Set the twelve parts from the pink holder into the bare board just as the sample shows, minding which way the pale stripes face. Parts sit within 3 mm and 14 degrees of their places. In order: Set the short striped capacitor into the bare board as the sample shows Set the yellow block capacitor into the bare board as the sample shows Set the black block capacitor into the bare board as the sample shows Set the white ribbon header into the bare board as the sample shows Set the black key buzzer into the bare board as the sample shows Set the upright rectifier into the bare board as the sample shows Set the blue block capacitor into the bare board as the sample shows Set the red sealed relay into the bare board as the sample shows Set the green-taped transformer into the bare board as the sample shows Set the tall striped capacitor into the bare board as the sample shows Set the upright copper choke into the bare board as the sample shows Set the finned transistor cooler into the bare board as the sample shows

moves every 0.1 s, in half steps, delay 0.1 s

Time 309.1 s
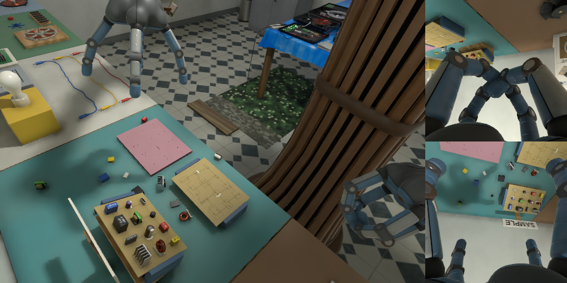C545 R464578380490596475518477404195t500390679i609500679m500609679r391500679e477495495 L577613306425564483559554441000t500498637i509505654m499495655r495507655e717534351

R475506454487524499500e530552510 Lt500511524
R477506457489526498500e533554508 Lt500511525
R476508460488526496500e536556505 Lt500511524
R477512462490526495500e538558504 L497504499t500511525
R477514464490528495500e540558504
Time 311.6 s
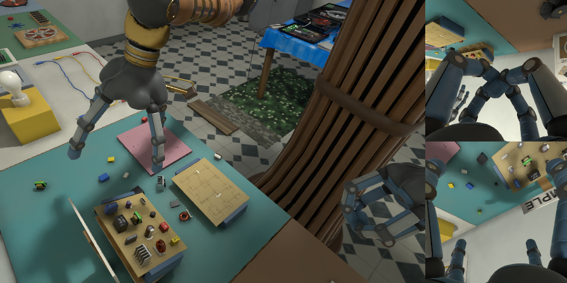C545 R461597348469594486443470424195t500390679i609500679m500609679r391500679e523553446 L577613306425564483559554441000t500497637i509506654m499495655r495507654e717534351

R500504511511486500500e563526490
R496508517509486496500e563526497
R493510520507488495500e559524498 Lt500512525
R494512522506488493500e557524503
R494514524503488492500e555522504 Lt500511525
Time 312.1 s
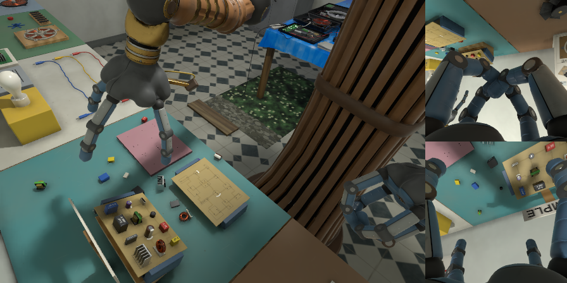C545 R462597352472596491453479414195t500390679i609500679m500609679r391500679e531556440 L577613306425564483559554441000t500498637i509506654m499495655r495507654e717534351

R495518526503488492500e556522506
R495518530506488493500e555520509 Lt500510524
R497522531506488493500e555520509 Lt500511525
R498522533504490494500e554520511
R499524535504490494500e553518514
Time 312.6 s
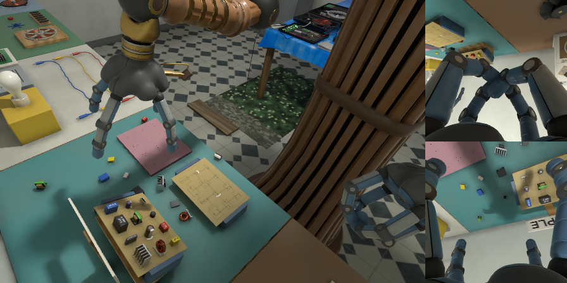C545 R462601360480598492462485409195t500390679i609500679m500609679r391500679e538558438 L577613306425564483559554441000t500498637i509505654m499495655r495507654e717534351

R499524535505490491500e551516515
R500524534505490491500e549516515
R501526536504490494500e550518517
R501524536504490494500e550518519
R501522536504492494500e546514519
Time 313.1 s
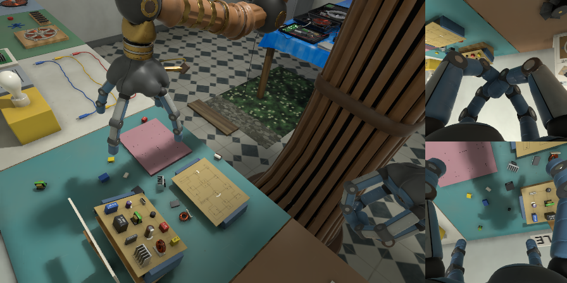C545 R464606370487599495471491405195t500390679i609500679m500609679r391500679e544560439 L577613306425564483559554441000t500498637i509505654m499495655r495507654e717534351

R502524533504492494500e545514521
R502524533504492494500e543514522 Lt500511525
R502522532504492494500e543514522
R501520530502494495500e543512522
R501520530502494495500e542512524 Lt500511526
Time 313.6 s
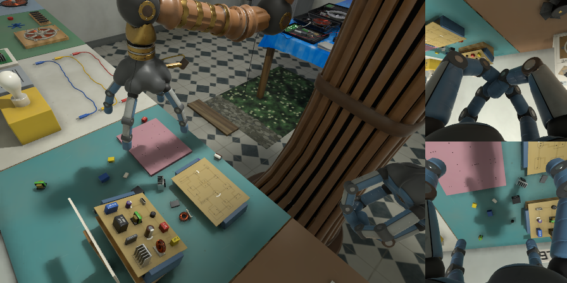C545 R465611380493600497479496402195t500390679i609500679m500609679r391500679e548561440 L577613306425564483559554441000t500497637i509506654m499495654r495507654e717534351

R503520529502494495500e539512523
R501518525502496495500 Lt500512525
R500516522503496497500
R499514520503496497500 Lt500511525r494491371
R500514517503496497500
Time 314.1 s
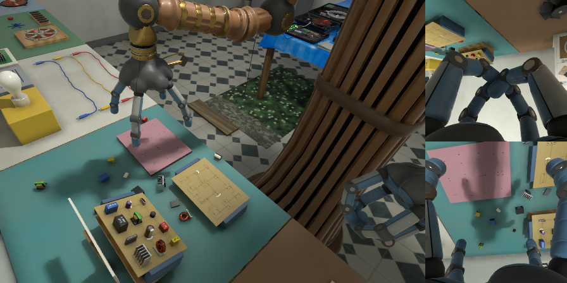C545 R467615388498600499483498401195t500390679i609500679m500609679r391500679e550562441 L577613306425564483559554441000t500498637i509505654m499495654r495507654e717534351

R500512515501496497500
R499510513 Lt500511525
R499510509
R498508505501500497500
hold
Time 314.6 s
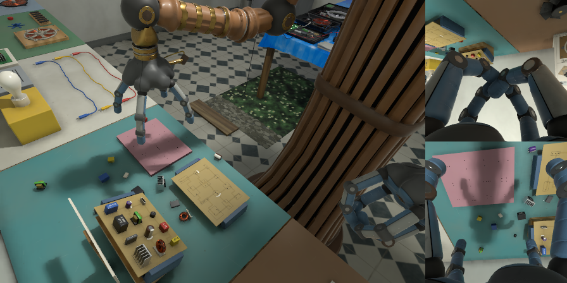C545 R468617392499600499486499401195t500390679i609500679m500609679r391500679e552562443 L577613306425564483559554441000t500498637i509505654m499495654r495507654e717534351

R496506500
hold
hold
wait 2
R496506500 Lt500511525
R493508498
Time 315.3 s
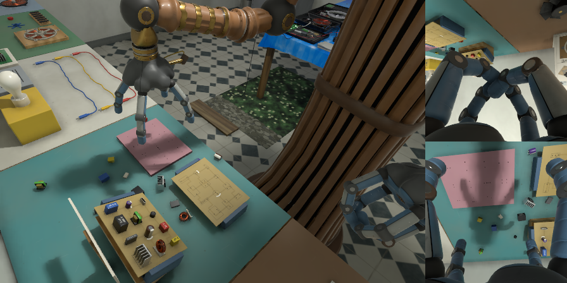C545 R468617392500600500486500401195t500390679i609500679m500609679r391500679e551562442 L577613306425564483559554441000t500498637i509506654m499495654r495507654e717534351

R493510498
R493508498 Lt500511526
hold
hold
hold
R497510499e538512515 L497508499t500511525
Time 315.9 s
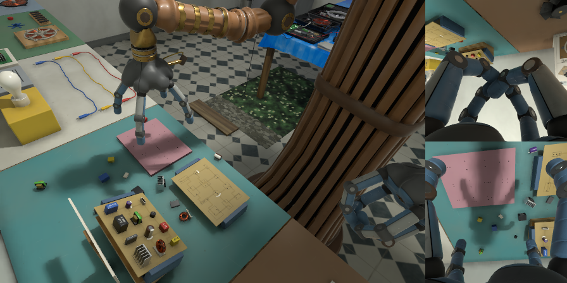C545 R468617392500600500486500401195t500390679i609500679m500609679r391500679e551562442 L577613306425564483559554441000t500497637i509505654m499495654r495507654e717534351

R497522499e538526515 L497520499e530488516
R496538500e532542522 L497536499e530504516
R494552500e531550524 L497548499t500511525e529512514
R496558500e533550524 L497554499e528514511
R496554500e532550522 L497552499e528514512
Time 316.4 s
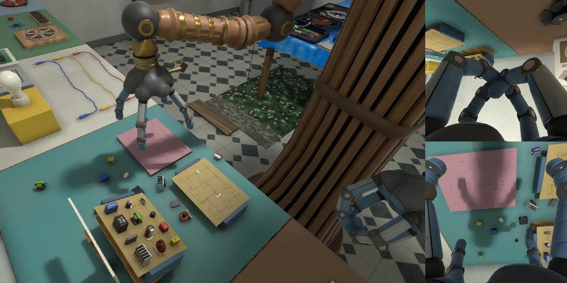C545 R468624392500600500486500401195t500390679i609500679m500609679r391500679e552568441 L577619306425564483559554441000t500498637i509505654m499494654r495507654e717540351

R497546499e532550522 L497546499e529514514
R497540499e530550523 L499540498e530512516
R496530500e528546521 L499528498e533508517
Le530490516
hold
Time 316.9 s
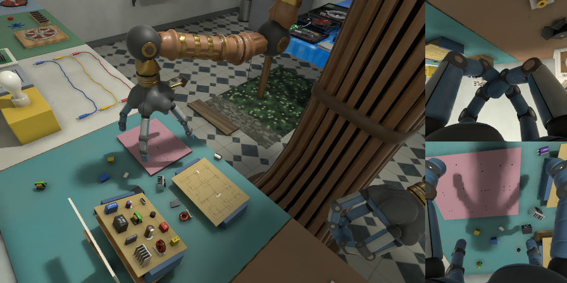C545 R468635392500600500486500401195t500390679i609500679m500609679r391500679e552580441 L578630306425564483559554441000t500498637i509505654m499494654r495507654e717551351

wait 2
Lt500511525
Ri501500500r499500500 Lt500511526
Ri508500497r492500497
Ri521500490r479500490
Ri524500487r476500487
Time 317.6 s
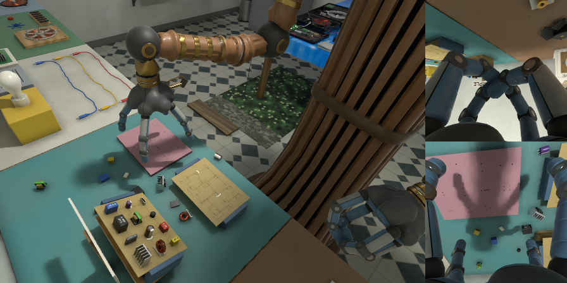C545 R468635392500600500486500401195t500390679i612500678m500609679r388500678e552580441 L577630306425564483559554441000t500497637i509505654m499495654r495507654e717552351

Ri522500487r478500487
Ri516500489r484500489 Lt500511525
Ri511500491r489500491
hold
hold
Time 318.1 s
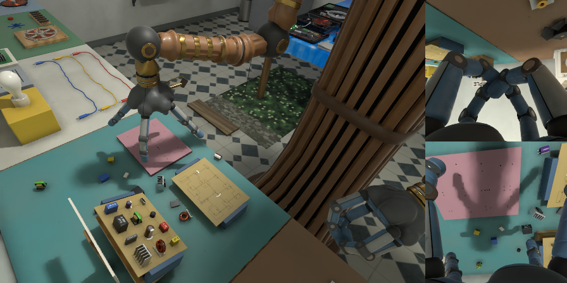C545 R468635392500600500486500401195t500390679i643500660m500609679r357500660e552580441 L577630306425564483559554441000t500498637i509505654m499494654r495507654e717552351

R497506499502500510500t500504500m500496500
R497506497503500518500t500509500m500491500
R499510496503500525500t500512500m500489500
R499518498505500528500t500510500m500489500
R497538499504500526500t500507500m500489500
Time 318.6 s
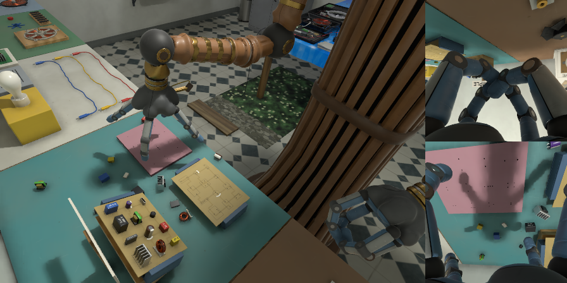C545 R467636392485599502486500401177t500402679i643500660m500599679r357500660e557581444 L577630306425564483559554441000t500498637i509505654m499494654r495507654e717552351

R497552497502500521500t500505500m500489500
R497554499503500512500t500505500m500489500
R496542500t500506500m500489500
R497526499t500507500m500489500
Rt500508500m500489500
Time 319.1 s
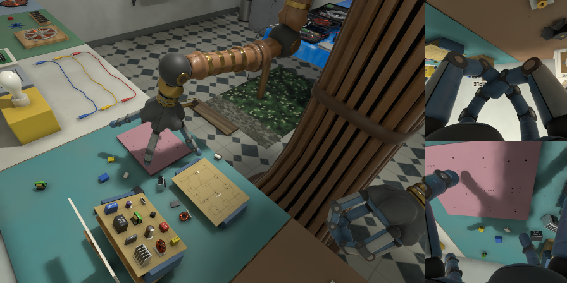C545 R467646392473596505486501401150t500412679i643500660m500581679r357500660e564582449 L577630306425564483559554441000t500497637i509505654m499494654r495507654e717552351

R498506501498498501500t500508500m500489500 Lt500512526
Rt500508500m500489500
R496506500500500500500t500508500m500488500
Rt500508500m500488500
Rt500508500m500488500
